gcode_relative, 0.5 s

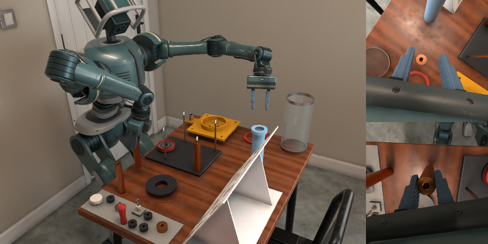R 276 -201 142, -25 -6 -97, -26 96 0, 25. L 627 167 217, 19 -46 -87, -93 -38 0, 41. Base. Camera 1029 -1023 818, -48 74 -47, 85 53 -4

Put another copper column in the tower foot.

T1 G91 G1 X-0.1 Y-0.6 Z10.7 A0.0 B0.0 C0.0 S13.1
T2 G91 G1 X0.1 Y0.0 Z0.9
